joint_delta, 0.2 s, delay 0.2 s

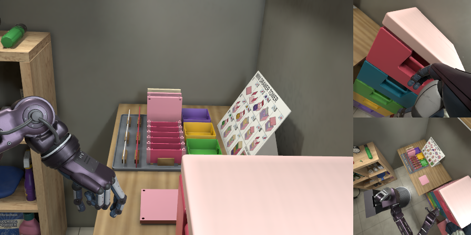R joints 132 71 -109 114 85 -76 44, 471 -280 1085, 0 0 -100, 100 0 0, 44, tips 13 11 105, 20 65 105, 5 69 105, -8 34 55, -18 33 50. Torso joints 605. Base. Camera 628 -830 1525, -4 91 -42, 100 7 5

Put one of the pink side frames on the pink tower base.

R500498501497501498499477t500513500i500490500m500488500r500500500l500500500
